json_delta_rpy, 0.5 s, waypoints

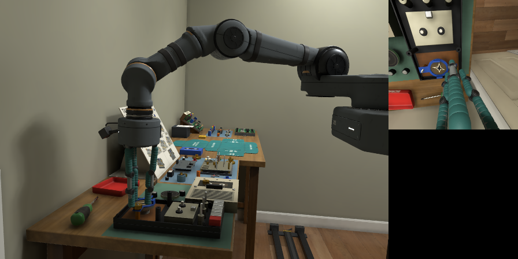R 641 109 73, 1 1 -100, -63 78 0, 32. Base. Camera 399 845 350, 14 -98 -13, -99 -15 3

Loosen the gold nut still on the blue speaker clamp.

{"arm": {"position": {"x": 0.3, "y": 0.4, "z": -9.2}, "rotation": {"roll": 0.1, "pitch": -0.1, "yaw": 0.1}, "grip": 0.09}, "base": {"forward": 0.0, "left": -0.2, "turn_left": 0.0}}
